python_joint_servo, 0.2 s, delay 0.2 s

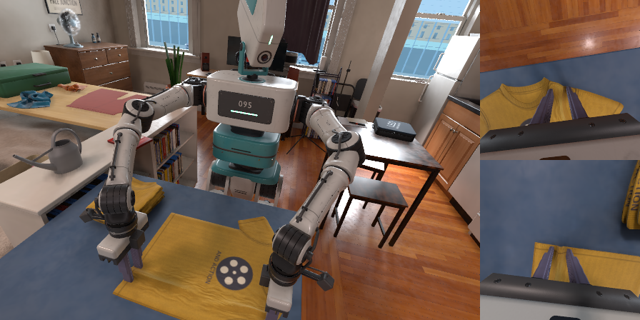R joints 90 12 -116 43 109 -72 -62, 620 -170 815, 0 0 -100, -100 -1 0, 32. L joints 92 18 -122 48 114 -69 -65, 614 220 814, 0 0 -100, 100 1 0, 34. Torso joints 346. Base. Camera 951 171 1442, -84 -18 -51, -26 96 9
right.servo_j([1.562, 0.211, -2.024, 0.752, 1.908, -1.257, -1.089])
right.gripper.move(0.032)
left.servo_j([1.613, 0.321, -2.124, 0.841, 1.982, -1.205, -1.131])
left.gripper.move(0.034)
torso.move(0.346)
base.move(0.000, 0.000, 0.000)

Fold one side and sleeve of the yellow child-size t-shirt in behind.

right.servo_j([1.557, 0.207, -2.023, 0.741, 1.908, -1.257, -1.094])
right.gripper.move(0.018)
left.servo_j([1.606, 0.317, -2.122, 0.829, 1.983, -1.206, -1.138])
left.gripper.move(0.020)
